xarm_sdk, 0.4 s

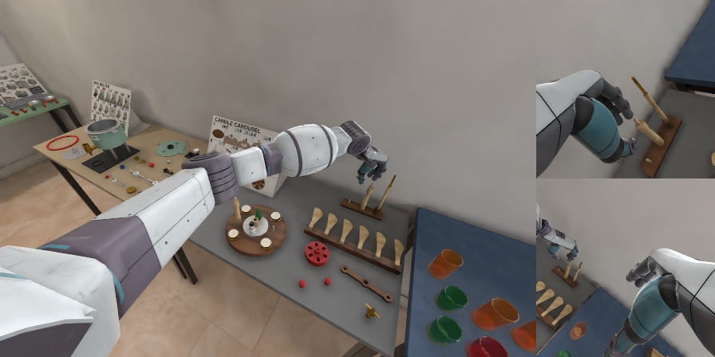R 560 -410 1331, 0 0 -100, 100 0 0, 119, tips 21 -14 152, 30 130 154, 6 130 155. L 835 -145 984, 10 -4 -99, -70 71 -10, 33, tips 21 -31 153, 34 -85 154, 9 -85 154. Base. Head 18 42. Camera 107 26 1555, 71 23 -67, 31 -95 0
right.set_servo_cartesian([560.1, -409.6, 1331.3, -180.0, 0.1, 90.0])
right.set_gripper_position(850)
right.move_thumb(21.3, -13.5, 151.9)
right.move_index(29.9, 129.6, 153.6)
right.move_middle(5.7, 130.3, 154.5)
left.set_servo_cartesian([835.3, -145.4, 984.4, -174.3, 2.4, -135.1])
left.set_gripper_position(235)
left.move_thumb(21.4, -31.4, 152.7)
left.move_index(34.2, -84.7, 154.4)
left.move_middle(9.2, -84.6, 154.4)
base.move(0.0, 0.0, 0.0)
head.move(18.0, 42.0)

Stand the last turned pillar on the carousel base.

right.set_servo_cartesian([560.2, -409.5, 1331.6, -180.0, 0.0, 90.1])
right.move_thumb(21.3, -13.4, 152.0)
left.set_servo_cartesian([852.2, -177.1, 970.0, -174.0, 3.4, -134.2])
left.move_thumb(21.5, -31.2, 152.8)
left.move_index(34.2, -84.8, 154.4)
left.move_middle(9.2, -84.4, 154.3)
